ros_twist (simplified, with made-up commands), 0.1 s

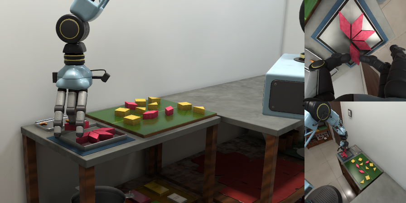R 730 29 839, -2 2 -100, -40 92 3, 21, tips 0 -24 158, 30 105 171, 0 20 160, -30 104 171. Camera 99 906 1174, 39 -89 -24, -91 -41 2

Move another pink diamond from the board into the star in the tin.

twist: {linear: {x: 0.002, y: 0.002, z: -0.005}, angular: {x: 0.00, y: 0.00, z: 0.00}}
gripper: {position: 0.007}
thumb: {thumb_x: 0.000, thumb_y: 0.000, thumb_z: 0.000}
index: {index_x: 0.000, index_y: 0.000, index_z: 0.000}
middle: {middle_x: 0.000, middle_y: 0.000, middle_z: 0.000}
ring: {ring_x: 0.000, ring_y: 0.000, ring_z: 0.000}
